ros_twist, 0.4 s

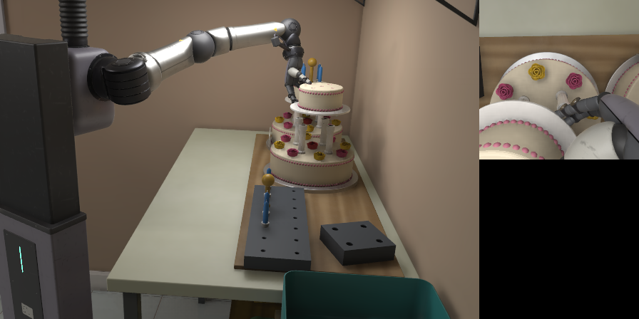R 530 -415 264, -36 -78 -51, 20 47 -86, 70, tips 13 -1 106, 20 81 106, 5 81 106, -8 37 47. Base. Camera -799 -1044 547, 80 51 -32, 54 -84 3

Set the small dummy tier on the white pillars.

twist: {linear: {x: 0.026, y: 0.024, z: -0.043}, angular: {x: 0.01, y: 0.00, z: 0.03}}
gripper: {position: 0.055}
thumb: {thumb_x: 0.000, thumb_y: 0.000, thumb_z: 0.000}
index: {index_x: 0.000, index_y: 0.000, index_z: 0.000}
middle: {middle_x: 0.000, middle_y: 0.000, middle_z: 0.000}
ring: {ring_x: 0.000, ring_y: 0.000, ring_z: 0.000}
cmd_vel: {linear: {x: 0.000, y: 0.000}, angular: {z: 0.000}}
